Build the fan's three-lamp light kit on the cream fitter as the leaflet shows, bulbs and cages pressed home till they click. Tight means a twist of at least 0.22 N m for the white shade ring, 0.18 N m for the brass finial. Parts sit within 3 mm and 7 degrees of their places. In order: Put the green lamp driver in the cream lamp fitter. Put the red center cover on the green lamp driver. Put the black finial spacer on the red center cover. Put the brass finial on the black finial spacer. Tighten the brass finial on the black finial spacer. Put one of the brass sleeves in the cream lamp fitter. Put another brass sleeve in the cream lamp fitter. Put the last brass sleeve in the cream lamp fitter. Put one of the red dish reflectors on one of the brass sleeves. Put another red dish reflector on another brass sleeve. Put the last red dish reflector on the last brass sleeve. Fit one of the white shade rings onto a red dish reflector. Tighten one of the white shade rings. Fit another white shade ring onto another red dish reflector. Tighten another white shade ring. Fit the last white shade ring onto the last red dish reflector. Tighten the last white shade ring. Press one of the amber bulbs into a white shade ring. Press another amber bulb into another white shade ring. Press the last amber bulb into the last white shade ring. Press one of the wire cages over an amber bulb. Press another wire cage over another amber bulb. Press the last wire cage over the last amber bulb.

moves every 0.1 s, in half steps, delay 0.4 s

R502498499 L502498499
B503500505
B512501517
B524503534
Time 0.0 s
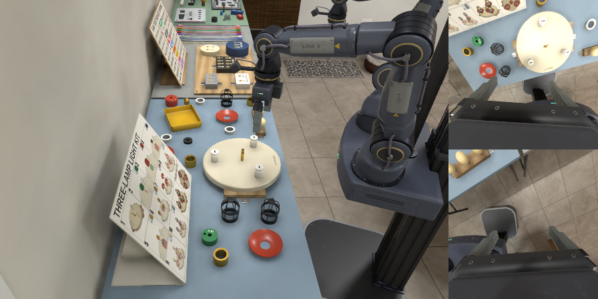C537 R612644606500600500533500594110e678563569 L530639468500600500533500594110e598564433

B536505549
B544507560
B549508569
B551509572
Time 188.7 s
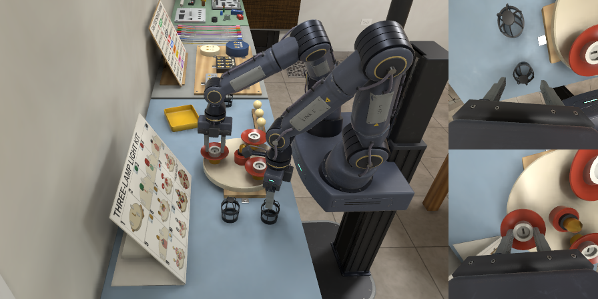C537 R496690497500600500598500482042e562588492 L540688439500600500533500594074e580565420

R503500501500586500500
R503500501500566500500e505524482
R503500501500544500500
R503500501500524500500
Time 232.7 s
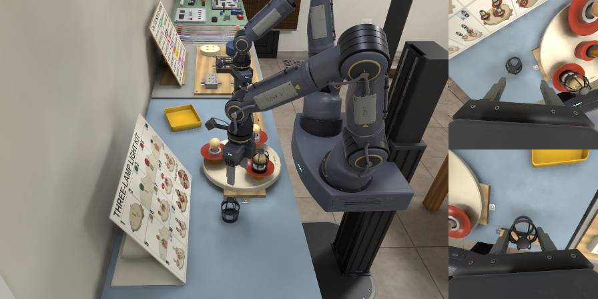C537 R520676565500600501465499594057e575561560 L513675445501600500550499587074e570568421

R529468400 L501508502
R528478409
R523492424
R517504443
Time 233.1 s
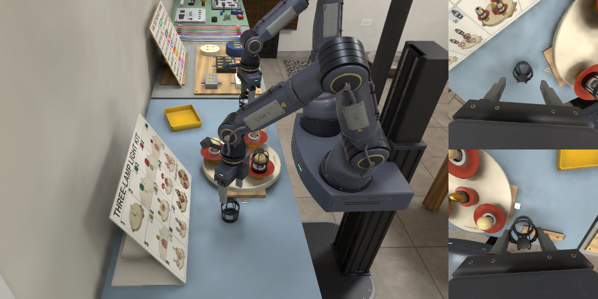C537 R526668543500600501465499594057e584559559 L509687440501600500558500581074e561573419

R509514467
R504516488
hold
hold
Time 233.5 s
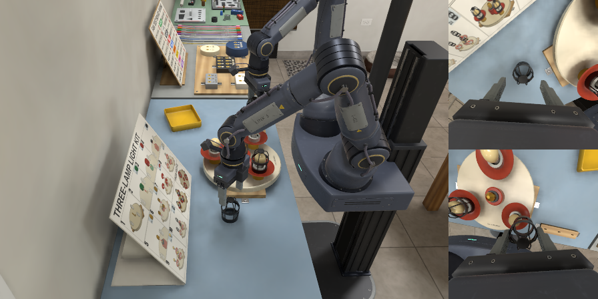C537 R531664526500600501465499594057e587558554 L509688440501600500560500580074e560574419

R503498501
hold
R501500502
R501504502
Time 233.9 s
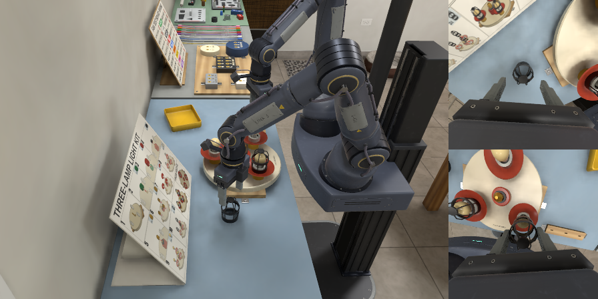C537 R532666519500600500465500594057e585558549 L509688440501600500560500580074e560574419

R501510502
R503518501
R503528501
R503538501
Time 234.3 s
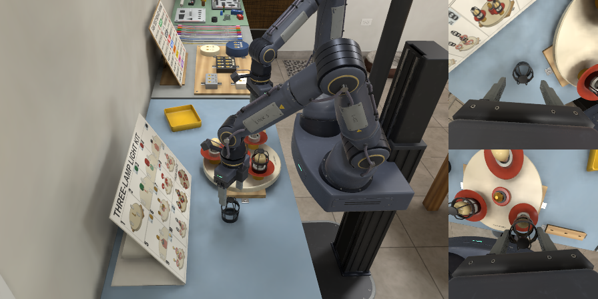C537 R532667520500600500465500594057e586558549 L509688440501600500560500580074e560574419

R503540501
R501538502
R501532502
R501528502
